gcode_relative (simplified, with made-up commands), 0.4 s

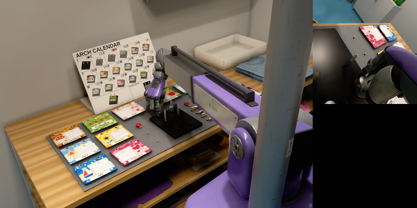R 697 -175 57, 0 0 -100, -39 92 0, 10, tips 14 35 122, 24 61 122, 6 59 123, -8 29 65, -17 31 57. Base. Camera -244 536 785, 69 -51 -51, -63 -78 -6

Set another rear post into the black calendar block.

G91 G1 X-0.3 Y0.1 Z-6.4 A0.0 B0.0 C0.0 S0.0
